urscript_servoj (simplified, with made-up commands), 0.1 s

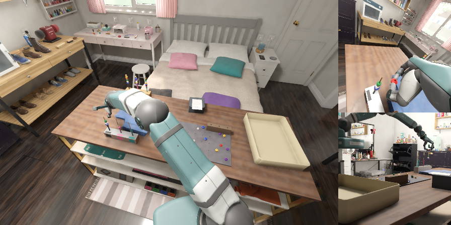R joints -33 58 63 20 24, 663 441 1021, -6 25 -97, 97 24 0, 5, tips 18 31 106, 18 58 109, 6 45 63. Torso joints 722. Base. Head -8 47. Camera -7 162 1677, 69 -10 -72, -14 -99 0
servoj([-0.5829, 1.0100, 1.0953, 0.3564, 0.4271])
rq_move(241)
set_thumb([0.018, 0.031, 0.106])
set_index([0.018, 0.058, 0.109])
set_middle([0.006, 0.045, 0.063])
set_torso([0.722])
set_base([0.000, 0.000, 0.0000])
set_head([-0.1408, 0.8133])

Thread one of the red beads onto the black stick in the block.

servoj([-0.6031, 1.0457, 1.0260, 0.3900, 0.4311])
rq_move(255)
set_thumb([0.018, 0.032, 0.105])
set_index([0.019, 0.051, 0.105])
set_base([0.000, 0.000, -0.0006])
